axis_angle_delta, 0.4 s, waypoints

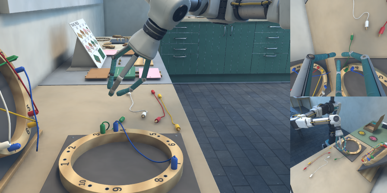R 578 -334 893, 53 -19 -82, -57 63 -52, 23, tips 0 -18 199, 15 9 199, -15 9 199. Base. Camera 506 465 1145, -2 -95 -32, -100 3 0

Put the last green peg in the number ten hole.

position: -1.5 -3.5 -3.6; rotation: 0.21 0.20 -0.96 38.8; gripper: 2.3; index: -0.1 0.0 0.0; middle: 0.0 0.0 0.0
base: 0.0 0.0 0.0
